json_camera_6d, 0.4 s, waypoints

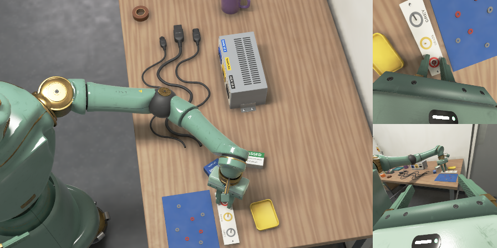R -396 343 1626, 85 -44 29, 53 70 -47, 110. L 115 237 1888, -8 67 74, -90 -36 24, 26. Camera 2593, -3 -49 -87
{"right": {"position": [-0.396, 0.343, 1.626], "rotation": [-0.002, -0.553, -0.833, 0.533, 0.705, -0.469], "gripper": 0.110}, "left": {"position": [0.115, 0.237, 1.888], "rotation": [-0.426, 0.645, -0.634, -0.901, -0.364, 0.236], "gripper": 0.026}}

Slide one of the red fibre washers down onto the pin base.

{"right": {"position": [-0.396, 0.343, 1.626], "rotation": [-0.002, -0.553, -0.833, 0.533, 0.705, -0.469], "gripper": 0.110}, "left": {"position": [0.116, 0.233, 1.884], "rotation": [-0.427, 0.644, -0.635, -0.901, -0.364, 0.236], "gripper": 0.029}}
